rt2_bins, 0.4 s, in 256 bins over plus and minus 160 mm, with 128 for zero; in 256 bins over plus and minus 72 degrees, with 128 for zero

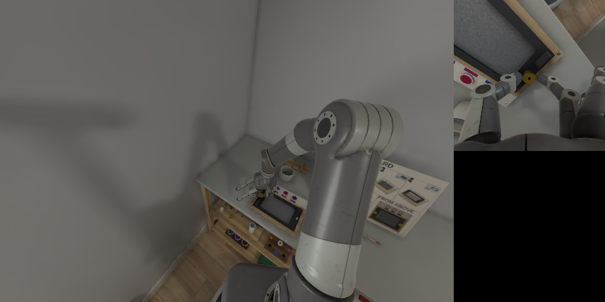R 518 40 51, 0 1 -100, -15 99 1, 28, tips 0 -27 176, 30 122 159, 0 25 179, -30 122 159. Base. Camera 22 167 808, 73 9 -68, 12 -99 0

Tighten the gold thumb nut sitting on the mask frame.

0 128 128 128 128 128 151 208 128 128 128 128 129 127 128 128 128 128 129 128 128 128 128
